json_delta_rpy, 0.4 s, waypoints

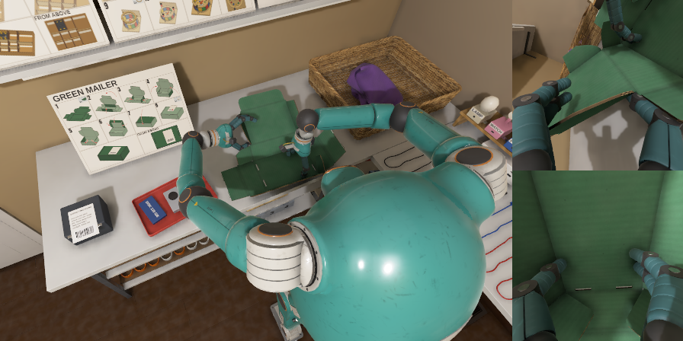R 428 -56 18, 0 1 -100, 100 -3 0, 95, tips 0 -55 145, 12 53 146, -12 62 146. L 585 69 84, 9 -96 -26, -47 19 -86, 77, tips 0 48 146, 12 -46 147, -12 -46 147. Base. Camera -119 346 936, 52 -22 -83, -37 -93 2

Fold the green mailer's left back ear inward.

{"right": {"position": {"x": -2.9, "y": -0.9, "z": -15.6}, "rotation": {"roll": -0.1, "pitch": 0.6, "yaw": 0.1}, "grip": 0.61, "thumb": {"thumb_x": 0.0, "thumb_y": 9.0, "thumb_z": 0.8}, "index": {"index_x": 0.0, "index_y": -5.6, "index_z": 1.0}, "middle": {"middle_x": 0.0, "middle_y": -7.8, "middle_z": 1.0}}, "left": {"position": {"x": 6.9, "y": 1.4, "z": -4.0}, "rotation": {"roll": -0.9, "pitch": 9.7, "yaw": 3.7}, "grip": 0.48, "thumb": {"thumb_x": 0.0, "thumb_y": -10.0, "thumb_z": -1.0}, "index": {"index_x": 0.0, "index_y": 6.4, "index_z": -1.0}, "middle": {"middle_x": 0.0, "middle_y": 8.6, "middle_z": -0.8}}}
